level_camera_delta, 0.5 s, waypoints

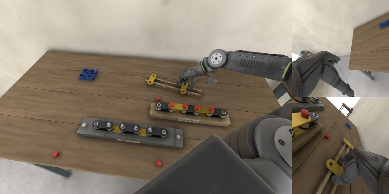R 184 496 459, 0 100 0, -93 0 36, 25, tips 12 13 105, 12 65 106, 5 36 62, -8 34 56, -18 33 50. L -566 220 62, 0 100 0, 54 0 -84, 81, tips 13 10 103, 18 -89 104, 3 -90 105, -11 -90 102, -24 -88 86. Base. Head -33 51. Camera 522, 0 78 62, 100 0 0

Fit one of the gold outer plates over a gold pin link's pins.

R500503500500500500492t500505500i500492500m500500500r500500499l500500499 L500500500500500500500 B500500500
